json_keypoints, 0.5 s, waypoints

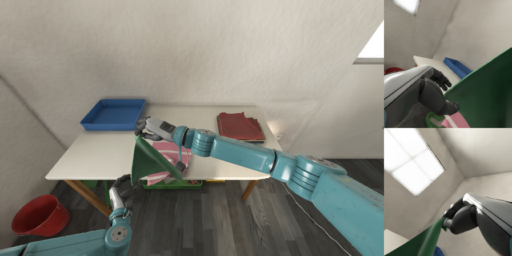R 466 175 364, 28 77 -57, 20 54 82, 0, tips 15 47 121, 21 55 126, 6 54 124. L 412 242 152, 88 -32 -34, -34 -94 0, 42, tips 15 -18 124, 21 -75 125, 4 -75 125. Base. Head 0 42. Camera 113 0 712, 74 0 -67, 0 -100 0
{"right": {"points": [432.4, 83.1, 433.1, 464.4, 169.9, 356.1, 468.4, 180.7, 372.4], "thumb": [14.9, 46.5, 121.4], "index": [21.5, 54.9, 125.6], "middle": [5.5, 53.7, 124.2]}, "left": {"points": [306.2, 280.1, 193.5, 401.7, 212.7, 152.2, 422.7, 270.9, 152.3], "thumb": [14.7, -18.3, 123.9], "index": [21.1, -75.2, 125.2], "middle": [4.0, -75.4, 125.5]}, "base": [0.0, 0.0, 0.000], "head": [0.000, 0.734]}

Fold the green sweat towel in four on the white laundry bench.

{"right": {"points": [432.6, 83.0, 433.6, 464.5, 169.9, 356.6, 468.5, 180.7, 372.9], "thumb": [20.5, 75.8, 103.7], "index": [19.3, 29.9, 112.0], "middle": [4.8, 43.6, 118.5]}, "left": {"points": [306.7, 280.8, 193.2, 403.2, 216.7, 152.2, 421.7, 266.6, 152.1], "thumb": [15.7, -26.5, 123.0], "index": [21.1, -69.5, 124.8], "middle": [4.0, -71.6, 125.0]}, "base": [-0.1, 0.0, 0.000]}
